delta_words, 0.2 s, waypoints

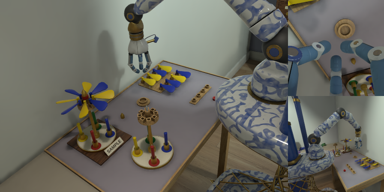R -75 600 1028, 1 100 -1, -1 -1 -100, 17, tips 0 -17 146, 14 8 146, -14 8 146. Base. Camera 761, -6 59 81, 99 10 0

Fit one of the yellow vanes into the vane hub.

R left 5 down 30 away 54 ccw 26 open 3t500499500i501501500m499501500 B500500500
